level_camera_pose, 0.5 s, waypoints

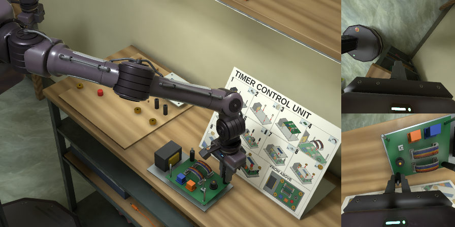R 168 1251 1118, 0 100 0, -60 0 80, 15. L -526 1170 1769, 0 100 0, 35 0 94, 0. Base. Camera 1307, 0 66 75, 100 0 0
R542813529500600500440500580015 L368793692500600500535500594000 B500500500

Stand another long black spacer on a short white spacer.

R542813529500600500440500580030 L368792692500600500535500594000
